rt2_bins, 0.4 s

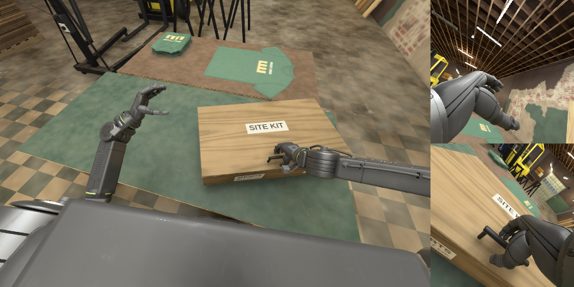R 413 -211 152, 3 1 -100, 97 25 4, 42, tips 12 12 104, 17 66 105, 4 66 105, -10 67 102, -24 68 92. L 466 230 351, 25 -97 0, -74 -19 -64, 70, tips 13 2 105, 18 -81 105, 3 -80 106, -11 -81 102, -23 -82 89. Base. Head 8 58. Camera 121 9 676, 52 7 -85, 14 -99 0

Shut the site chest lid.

0 128 128 128 128 128 128 90 128 128 128 128 128 128 128 128 128 128 131 127 129 130 128 128 128 128 128 128 128 32 128 128 128 128 128 128 128 128 128 128 128 128 128 128 128 128 128 128 128 128
